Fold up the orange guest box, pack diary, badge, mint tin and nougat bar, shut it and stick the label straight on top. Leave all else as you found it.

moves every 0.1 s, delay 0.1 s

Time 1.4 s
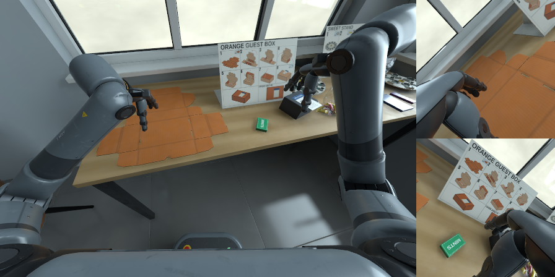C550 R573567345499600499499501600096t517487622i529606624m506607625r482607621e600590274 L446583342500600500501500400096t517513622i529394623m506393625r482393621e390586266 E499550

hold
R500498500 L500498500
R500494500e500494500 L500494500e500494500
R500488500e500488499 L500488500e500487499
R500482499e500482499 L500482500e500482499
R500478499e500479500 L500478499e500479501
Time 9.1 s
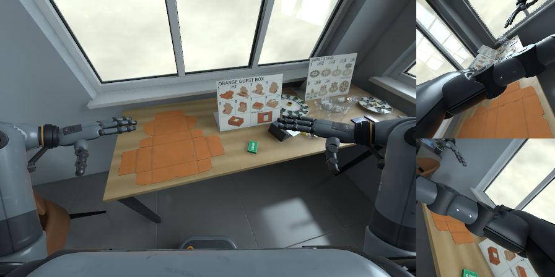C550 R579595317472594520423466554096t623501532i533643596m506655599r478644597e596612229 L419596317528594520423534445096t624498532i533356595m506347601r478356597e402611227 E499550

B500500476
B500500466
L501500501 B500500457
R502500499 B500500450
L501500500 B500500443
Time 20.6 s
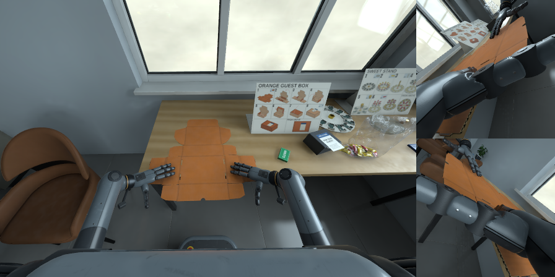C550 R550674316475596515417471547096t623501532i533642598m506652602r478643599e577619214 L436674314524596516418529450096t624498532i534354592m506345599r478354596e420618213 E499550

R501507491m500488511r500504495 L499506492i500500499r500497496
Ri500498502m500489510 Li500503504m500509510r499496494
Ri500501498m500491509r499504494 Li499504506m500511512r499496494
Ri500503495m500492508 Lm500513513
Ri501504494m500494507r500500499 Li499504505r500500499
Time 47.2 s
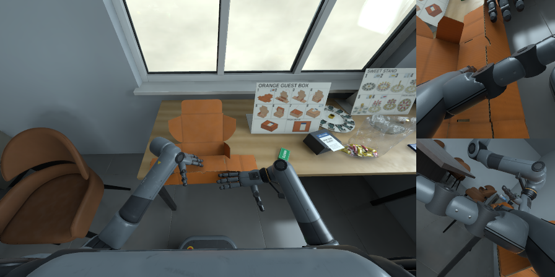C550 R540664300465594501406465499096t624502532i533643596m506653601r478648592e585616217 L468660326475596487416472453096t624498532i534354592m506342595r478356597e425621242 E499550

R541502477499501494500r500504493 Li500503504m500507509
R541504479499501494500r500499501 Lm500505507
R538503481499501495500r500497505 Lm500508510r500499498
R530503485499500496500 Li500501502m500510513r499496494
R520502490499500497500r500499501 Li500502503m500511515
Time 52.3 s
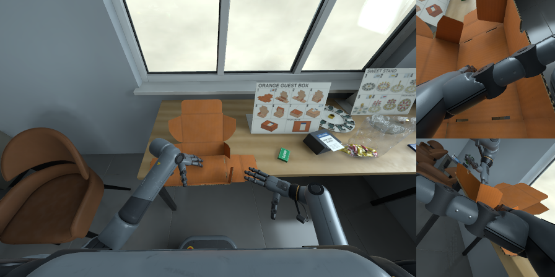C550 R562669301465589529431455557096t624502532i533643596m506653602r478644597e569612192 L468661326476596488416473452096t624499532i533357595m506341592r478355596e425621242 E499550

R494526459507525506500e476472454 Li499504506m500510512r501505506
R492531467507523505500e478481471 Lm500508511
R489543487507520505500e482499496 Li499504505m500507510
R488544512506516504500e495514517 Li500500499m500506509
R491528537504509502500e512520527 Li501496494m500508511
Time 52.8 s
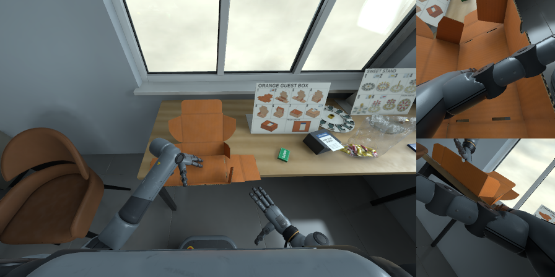C550 R558687287474580554466440572096t624502532i533643596m506653602r478644597e560607184 L468661326476596488416473452096t624499532i533357597m506341593r478356597e425621242 E499550

R495508543501503500500e516516524 Lm500512514
R497490527e512504508 Li501495494
R498478507e509492491 Li501496494r500504504
R498473500e509488485 Li501496494m500512514
R498471503500499500500e514488488 Li500502502r500502502
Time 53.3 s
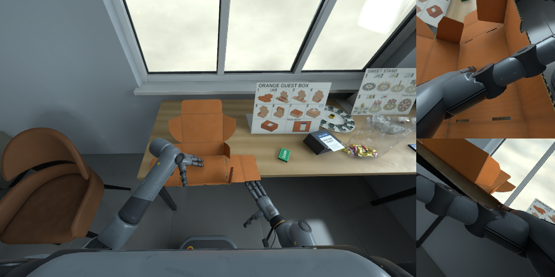C550 R556683300477579557470439573096t624502532i533643596m506653602r478644597e566608186 L468661326476596489416474453096t624499532i534353590m506341593r478356597e425621242 E499550

R499471510500495500500e524490496 Li499504506r500503502
R497470517500490500500m500501498e536493506
R495467525499486500500i500502498m500500499e548493517 Lm500512514
R492466528498482499500e554493529 Li500501500r500502503
R488467528498478498500e552493538 Li500497496r500504505
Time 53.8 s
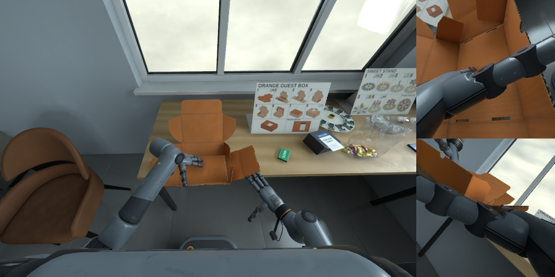C550 R554666308466580550455440566096t624502532i533642598m506653601r478644597e588604191 L468661326476596488416473452096t624499532i533356595m506341593r478356597e425621242 E499550

R483470526497475497500i500503497 Li501496494r501504506
R479475524496475496500
R477480522495476495500i500503497
R475488521496476495500 Li500500499m500512514r500503504
R476494519497478496500i500500499 Li500501501r500502502
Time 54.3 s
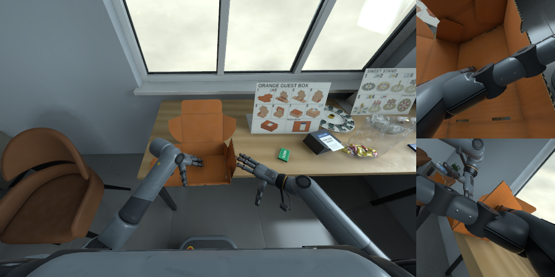C550 R544655319456585528427448545096t624502532i534645595m506653601r478644597e606602218 L468660326476596489416473452096t624499532i534354592m506341594r478356598e425621242 E499550

R479498516498480496500i500503496 Lr500498497
R490499512498484496500i500503494 Lr499495494
R510498507499492498500i500501498 Li501496494
R529499500499497499500m500498504
R543505491499497500500m500495506 Li501496494m500512514r499496494
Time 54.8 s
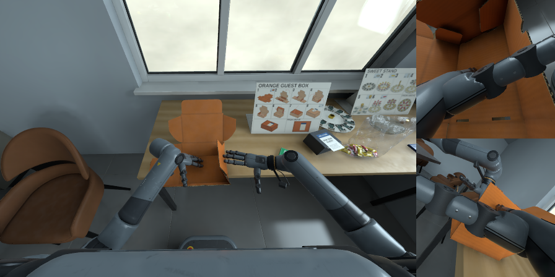C550 R541653323454588513415453524096t624502532i534645594m506653600r478644597e608602231 L468661325476596489416473453096t624499532i534355594m506341593r478353595e425621241 E499550

R549512486500496500500m500495506 Li501496494m500512514r499496494
R548521484500496500500i500502497 Lm500512514r499496494
R543524487499496499500m500502498 Li500501500m500511514r500498497
R538522494499498497500m500504496e504496504 Li500503504m500510513r500502503
R531517500499500496500m500504496 Lm500509512r501504506
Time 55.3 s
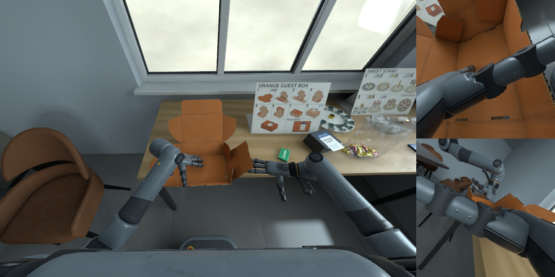C550 R567662316455589510413454518096t624502532i533643596m506650605r478644597e610599229 L467661325476596488416473453096t624499532i534354593m506340591r477350590e425621242 E499550

R517509501m500502497 Li500499499r501504506
Li501496495
Li501496494r500501500
Rm500501499 Li501496494r500499498
R502493503499500498500 Li500501500r500497495
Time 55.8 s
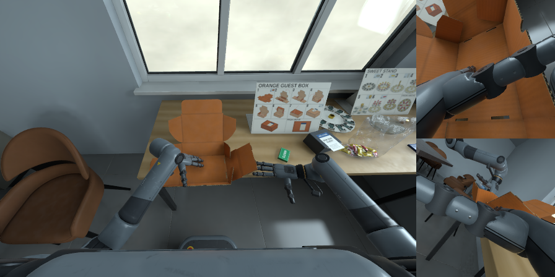C550 R572664316457590510412456519096t624502532i533643596m506652602r478644597e611599230 L468661325476596488416473453096t624499532i534352589m506340591r478353593e425621242 E499550

R507474505498502493500 Li500504505r499496493
R509457506497503489500 Li499506508
R509450506497503487500 Lr499496493
R505452507496504487500e520464499 Li499505506r500497496
R495457509496504487500e518464505 Li499507509r500500501
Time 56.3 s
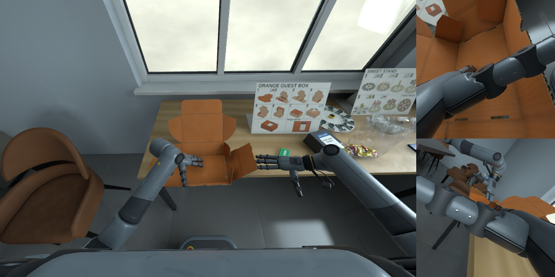C550 R576646318473596507407472524096t624502532i533643596m506653601r478644597e620584227 L467661325476596488416473453096t624499532i534355593m506339590r478351590e425621242 E499550

R482463510496504486500e514469512 Li499507509m500510513r500502503
R467468511495505485500 Li499507509r500504506
R458473512495505485500 Li499509509m500510513r500502503
R455478512495505485500 Li500503504
R454485511495505486500 Li500499499m500509512
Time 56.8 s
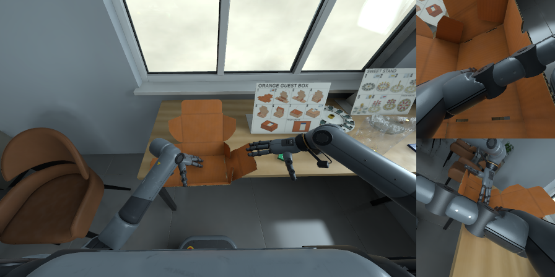C550 R563628323502600499406502534096t624502532i533643596m506653601r478644597e624572241 L468661326476596488416473452096t624499532i533357597m506341593r478353594e425621242 E499550

R454497510495505488500 Li500499498m500509512
R454510507496504490500 Li501496494r500499498
R454520505496503491500 Li501496494m500512515r500497495
R456526504496503492500 Lr499496494
R458530505497503493500 Li501496494m500511515
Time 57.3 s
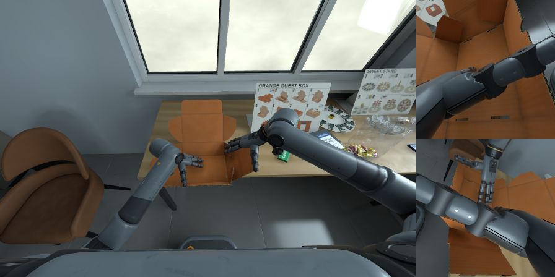C550 R536632326525596488413528540096t624502532i533643596m506653601r478644597e612584264 L467661325476596488416473453096t624499532i534353592m506340591r478352593e425621242 E499550

R465534505498503495500 Li500498498r499496493
R476541504499501497500 Li500501502r500502502
R486543504499500499500 Li499504506m500511515r500504505
R494538503 Li499505507r500502503
R498529503 Li500503504r500498498
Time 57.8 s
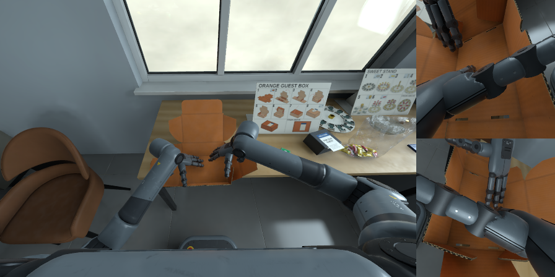C550 R524652328531594485416535541096t624502532i533643596m506653601r478644597e600594271 L468661325476596488416473453096t624499532i534355594m506340592r478354595e425621242 E499550

R499522502 Li500501501m500511515r499496494
R500517501 Li500499498r500496494
R501516501 Li500499498r500502502
R501514501 Li500500499r501505507
R501512501m500498502 Li500502503
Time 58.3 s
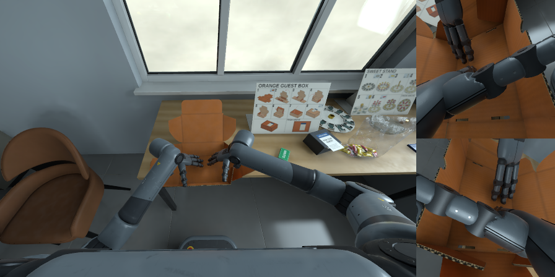C550 R524659328529595487415532541096t624502532i533643596m506654600r478644597e599597270 L467661326476596488416473452096t624499532i534355593m506340592r478351591e425621242 E499550

R500510501m500497504
Rm500495506 Li500502503r500503503
Rm500494506 L497511498i500503503r500501501
Rm500494506 Lr500501500
R501508501m500494506 Li500503504r500502501
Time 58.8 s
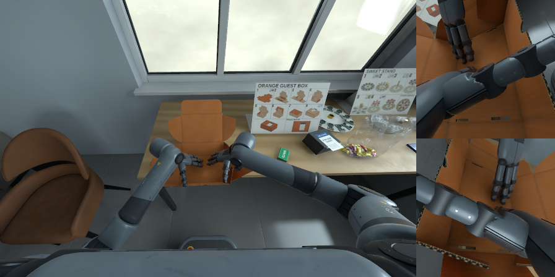C550 R523660329526596488414529542096t624502532i533644596m506652601r478644597e599597269 L467661326476596488417473452096t624499532i533357595m506341593r478355595e425621242 E499550

L496506498i499505505r500503503
Rm500495506 L496495498r500504504
Rm500495506 L489484498495501505500i500503503r500503505
Rm500495506 L469480498497502501500m500510512r500500501
Rm500495506 L452483499500504496500i500497497m500503503r500498499
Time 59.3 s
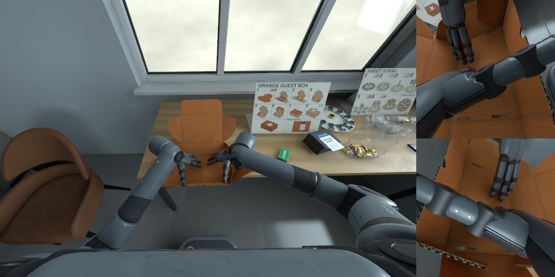C550 R523659328526596489414528541096t624502532i533644596m506652602r478644597e599597268 L464655324474595486417470454096t624499532i533361600m506350605r478358599e422620242 E499550

Rm500496505 L445493500502505492500m500498497r500498498
Rm500497504 L444503501503504491500m500496495r500499498e482494482
Rm500498502 L443509502504504490500i500499499m500496495r500499498e485495484
Rm500499501 L444512503504505490500i500499499m500497497r500498497e484494489
R502508500m500499501 L445513506504505491500r499495494e484492499
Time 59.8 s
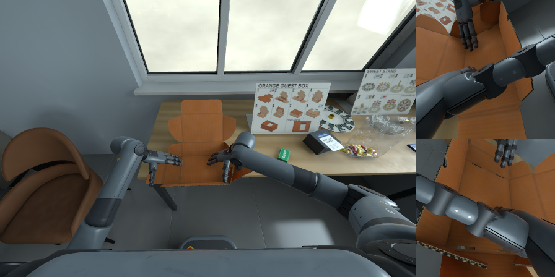C550 R523659328526596488414528542096t624502532i533644596m506653601r478644597e599597268 L435654324489599493409487460096t624499532i533358597m506348603r478358600e411617234 E499550

L450512514503505492500e486491512
Rm500497503 L457512528502506496500
Rm500497503 L465512540501506499500r500500499
Rm500496504 L474512546500505500500
Rm500494506 L485512548500505501500
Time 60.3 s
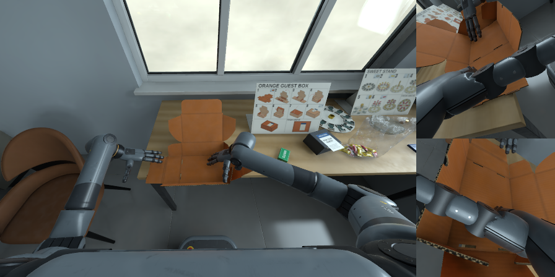C550 R524660328527596488414529542096t624502532i533644596m506655599r478644597e600597268 L412661338499600498405498470096t624499532i533357596m506347602r478354595e406610252 E499550

Rm500492509 L499513547500504501500r500497497
Rm500492509 L515513542500502501500
Rm500495507 L534514529500501501500r500497496
L539513512r500502502
L525508494m500501500
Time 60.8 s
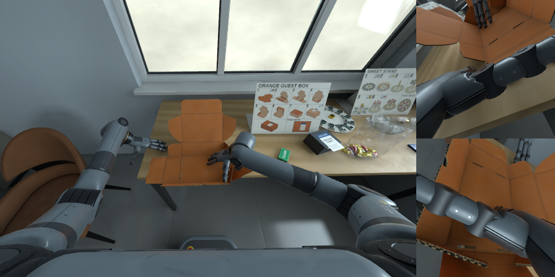C550 R523660328526596488414529542096t624502532i533644595m506654600r478644597e599597268 L421667358499600498403499475096t624499532i533357596m506345599r478353594e413604272 E499550

Rm500494508 L511505480500501500500m500500499
R501507499m500492509 L507502473500504499500m500501501
R501507499m500494506 L508497466500506497500m500505505
Rm500502497 L509488457500506496500m500507509
Ri500501498m500505493 L513485458500506495500m500503504
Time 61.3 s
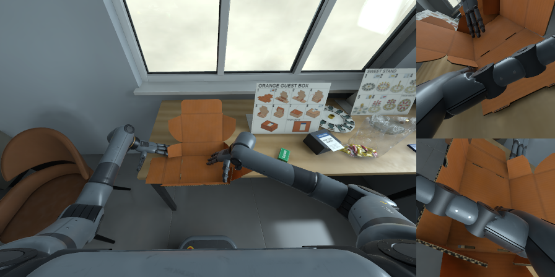C550 R523659328526596488414529542096t624502532i533644595m506652603r478644597e600597268 L426666344503600499402503481096t624499532i533357597m506347601r478356597e411612254 E499550

L520491474500507495500m500499500
Rm500505493 L527500490500507494500m500495495
Ri500503497m500505493 L531508493500507494500m500493491
Rm500504493 L531511492500505495500m500495494
Ri501504495 L530507495m500495493e514507497
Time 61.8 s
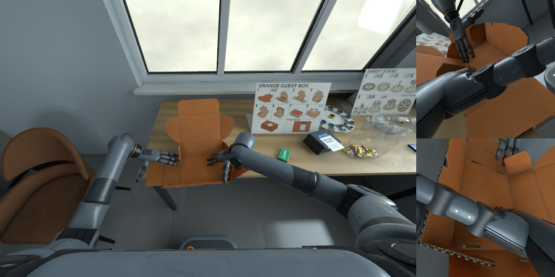C550 R524661328528595487414531542096t624502532i534645594m506661590r478645596e599597268 L440665332513599500401513493096t624499532i533357596m506346600r478356598e413616247 E499550

Ri500502496m500496506r500499501 L527503500500501499500r500499499e514506501
Ri500500499m500489515r500499500 L524503505m500499499
L518505508r500499498
Rm500489514r500499501 L512506507m500501501
Rm500488514r500499501 L506505505m500501502
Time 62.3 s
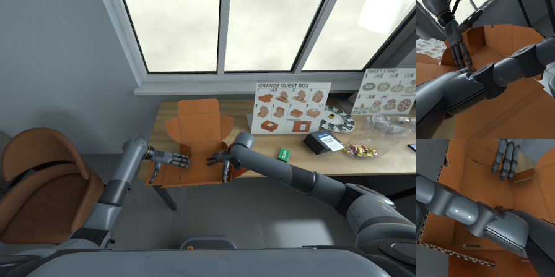C550 R523660328528595487415531542096t624502532i533644595m506659593r478644596e599597269 L452667334514599500401514494096t624499532i533357596m506344598r478355596e419618249 E499550

Ri500502497m500488514r500500501 L502502503m500502503r500500501
Rm500488514 L494499496m500503503r500501502
Rm500488514 L478496483m500500499r500503504
L463495473m500501500
L455497473499499500500
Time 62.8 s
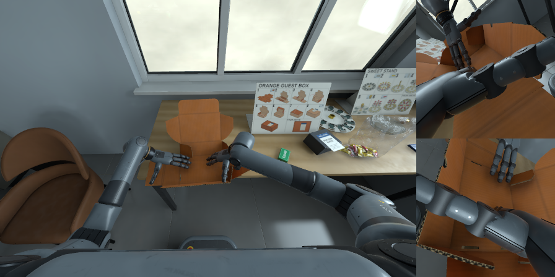C550 R523660328527595487414530542096t624502532i533643596m506657596r478644597e599597268 L444666328514599500401514494096t624499532i533357596m506346600r478357599e415617243 E499550

Rm500488514 L452498477499498500500r500499499
Rm500488514 L452500480m500500501r500498498
L455501477500498500500
Rm500488514 L462502469
Rm500488513 L472504460e496497467
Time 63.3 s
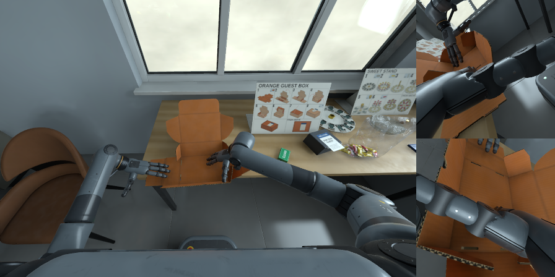C550 R523660328527595488414530542096t624502532i533643596m506656598r478644597e599597268 L419666314514599501401514491096t624499532i533357596m506347601r478356597e407614230 E499550

Rm500490512 L482506455499501501500
Rm500493508 L494508454
L505511455499502500500
Rm500498503 L518515463500503500500
Rm500502497 L532518480
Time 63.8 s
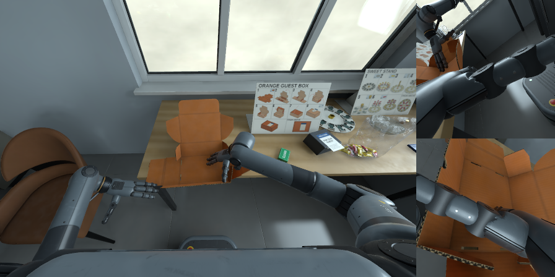C550 R523660328527596488414529542096t624502532i533643596m506656598r478644597e599597269 L416670292513599500401513493096t624499532i533357596m506347602r478356597e409612209 E499550

Rm500505493 L536515497
Rm500504493 L521502513499500500500
Rm500503494 L508491523
Ri501504494m500500499 L504486527
Rm500500501r500499500 L504485533e498506528
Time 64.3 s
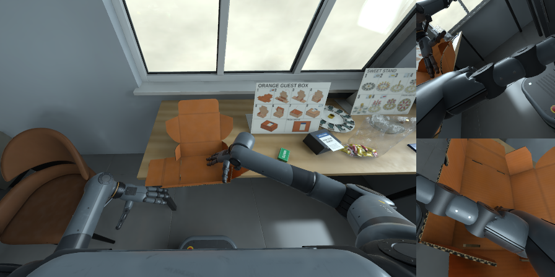C550 R524661328528595487415531542096t624502532i533644595m506660591r478645596e599597269 L428672295513599499401513494096t624499532i533357596m506347602r478356597e411615214 E499550

Ri501504494m500498503 L501484545r500499498e497506541
R501504499m500496506 L499486547r500497495
Ri500501499m500490514r500498503 L500492528
Ri500500501m500489515r500497504 Lr499495492
Ri500499502m500489515r500496506 Lr500496495
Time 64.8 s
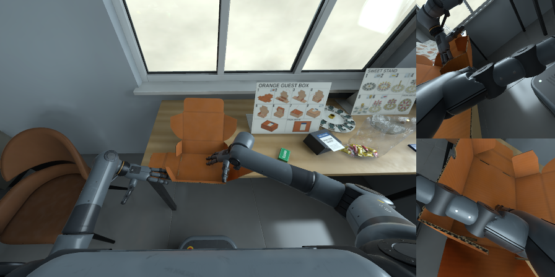C550 R523660328528595487415531542096t624502532i534646592m506660592r478644597e599597268 L429665312513599499401513495096t624499532i533357596m506347602r478355594e410616229 E499550

Ri500498503m500489515 Lr500499499
R503505498i500497503m500488514r500499502 L504499502r501504506
Ri500499501r500501499 L515497507
Ri500499501m500493509r499505494 L525498511r501504506
Rm500498502 L530503516m500500499
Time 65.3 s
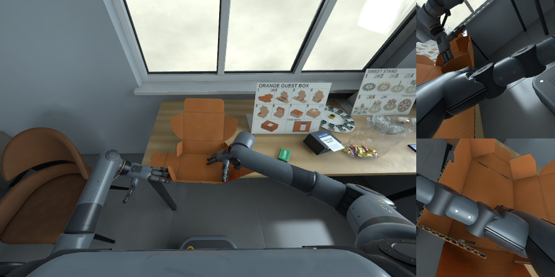C550 R523660329527596488414530542096t624502532i533644595m506655599r478643599e600597269 L434665315513599499401513494096t624499532i533357596m506348603r478357599e412617231 E499550

Ri500499501m500503496r500504494 L530507518m500497496r500499500
Rm500505493r500501498 L530506512m500496494r500499498
Rm500505493 L528503504i500498498m500499498
Rm500504493r500502497 L524502498i500498497m500501501r500497496
Rm500501499r499505494 L518504494i500498498m500502503
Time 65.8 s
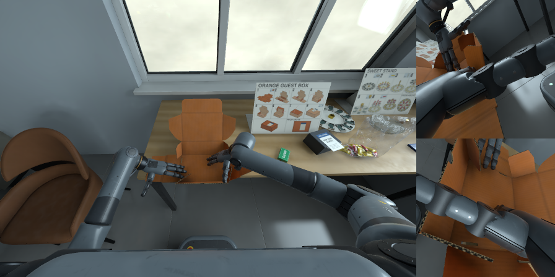C550 R524660328528595487414530542096t624502532i533643596m506661591r478645597e599597268 L448667320513599499401513494096t624499532i533357596m506346599r478359601e416619234 E499550

Ri500499502m500498503 L512505493
Ri500498503m500496506r499504494 L508504494i500500501r500496495
Ri500497504m500491513r499504494 Li500502503
Ri500499501m500489515r500501498 L495500501500500499500
Ri500503495m500489514r500500501 L476496509500497499500i500499499r500499499e496498505
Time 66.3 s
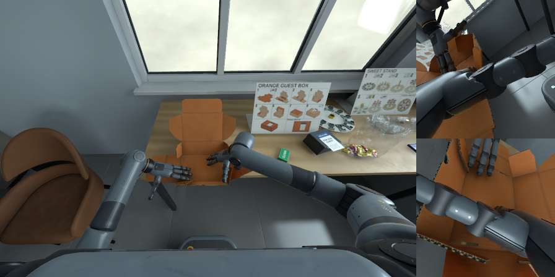C550 R523660328528595487415531542096t624502532i533642597m506660593r478649591e599597269 L453668317514599499401514494096t624499532i533356595m506347601r478354595e418619232 E499550

Rm500488514r500498503 L459493511501492498500i501496494e493497501
Ri501504494m500488514 L456496497501485495500
Ri500499501m500488514r500497503 L461502480502480493500i500497496
Ri500498504m500488514r500498502 L468504471503478493500i500499499
Rr500498502 L475505467503477493500i500500501
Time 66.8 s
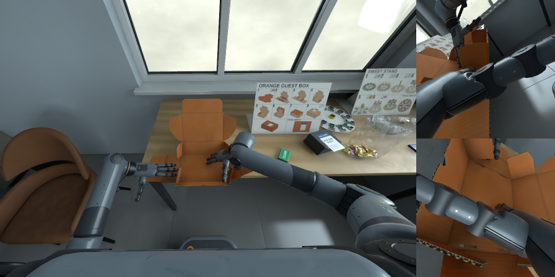C550 R523660328527595487414530542096t624502532i534645593m506657597r478646595e599597268 L433667314522597506407523470096t624499532i534354592m506347601r478353595e418618219 E499550

Rm500488514r500499501 L481507465504477493500i500502503
L487510463505477493500i500502503
Ri500500499m500489513 L493512462505477493500i500503503e529486449
Rm500491511 L498515461505477494500i500501501e522479449
Ri500502498m500493509 L503519460506477495500i500501501e520473450
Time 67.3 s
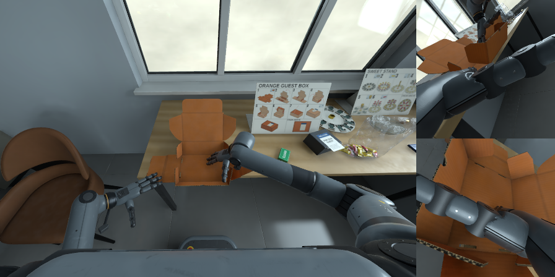C550 R523660328527596488414530542096t624502532i533642598m506656597r478644597e599597268 L426672293528592528436539434096t624499532i533357596m506347602r478353595e432612190 E499550

Ri500503495m500496505 L508523463507478495500e521473459
Ri500503496m500498503 L510529469507478495500i500501501e521480473
Ri500499501m500500501 L511534481507480496500e518492488
Rm500501498 L510538501506484497500e507506506
L508535521505489498500e492515518
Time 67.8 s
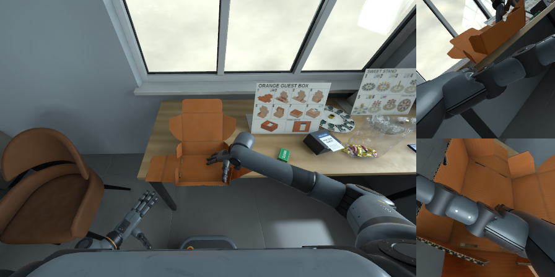C550 R523660328527595487414530542096t624502532i534644595m506659594r478644597e599597269 L429686281521585548466552422096t624499532i533357597m506347602r478353595e440605179 E499550

L503521540503494499500e481518525
Ri500499501m500500501 L499504544e480514523
Ri500498501r500500501 L500491527
Ri500499501m500499502 L501481509
Ri500498501m500494508 L502474500
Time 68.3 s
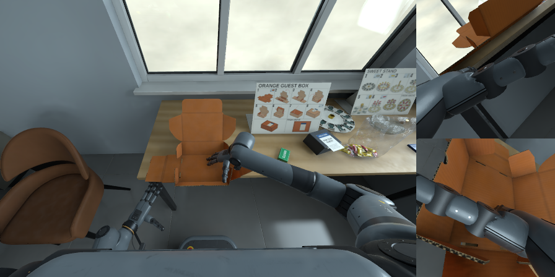C550 R524661328528595487415531542096t624502532i533643596m506660591r478645597e599597268 L431690297519583552473556421096t624499532i533357597m506347602r478353595e433610186 E499550

Ri500498502m500490513 L501470501500501500500
Ri500498503m500489515r500503495 L500469508500505500500
Ri500498503m500488514r499504494 L500469515500509500500
Ri500497504m500488514 L503467518499514500500m500499499e459491508
Ri500500501m500488514r500504495 L507466520498518501500i500498498e453491515
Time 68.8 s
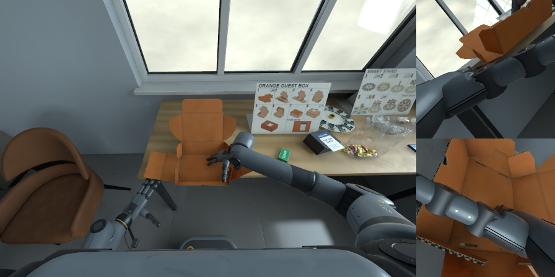C550 R523660328527595487415530542096t624502532i533641599m506658596r478646596e599597269 L432675300523583550466555424096t624499532i533359598m506348602r478353595e420604184 E499550

Ri500502499m500488514r500502497 L510466523497522502500i501496496e453494526
Ri501504495m500488513r500501498 L514468525497524502500i501494493e456496536
Rm500487514r500500501 L519473525496525503500i501494492e461498543
Ri500504495r500501498 L521480524495525504500
Rr500501498 L524487522496524504500i501496494
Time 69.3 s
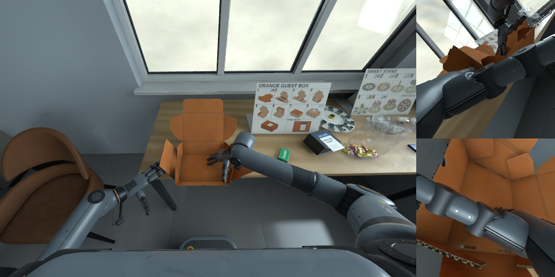C550 R523660329527596488414530542096t624502532i533642598m506655599r478646595e599597268 L440658312537588531434548443096t624499532i534354593m506347601r478353595e398601204 E499550

Rm500487513r500498502 L524493520497523504500i501496494
Ri500500499 L520497516498520504500i501496494
Rm500487513 L510498512499516504500i500497495
Ri500498502m500487513 L491498506499509502500i500502503
Rm500488512 L473499499i499504507
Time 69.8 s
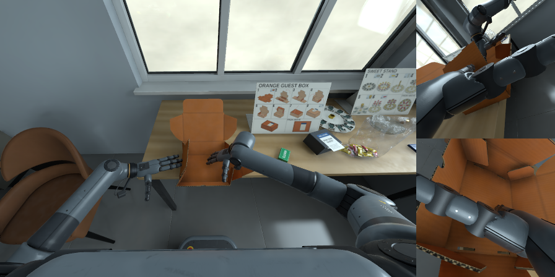C550 R523659329526596488414529542096t624502532i533644595m506653601r478644597e600597268 L448655319539591513414541469096t624499532i534350587m506347602r478353595e392603224 E499550

Ri500499502m500489512 L459504489500503500500m500501500
Rm500489511 L452511481500504500500i500503504
L453520479499504501500i500503504m500501500
R504503497m500489511 L458524482499504501500
R504490497m500488511 L461522489499502503500m500499500
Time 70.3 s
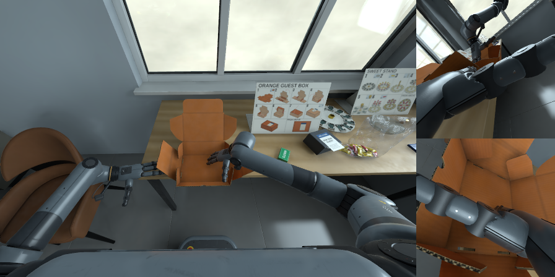C550 R523659328527596488414529542096t624502532i533643597m506653601r478644597e600597268 L423662311539591510412540476096t624499532i533356596m506348601r478353595e390600221 E499550

R503477498 L468517496498501504500i500501500
R501468500m500495505 L483508499i500500499
R500469500m500507495 Li500500499
R501483499m500509492
R501495499m500508492 L500501500
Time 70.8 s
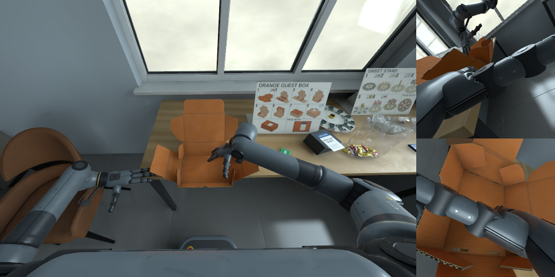C550 R524646327530594485415533541096t624502532i533643597m506647608r478644597e601592271 L415666309536593508410537476096t624499532i533357596m506347601r478353595e389599222 E499550

Rm500505494 L500501500
R500500501m500505494
Rm500505494
hold
R500499499
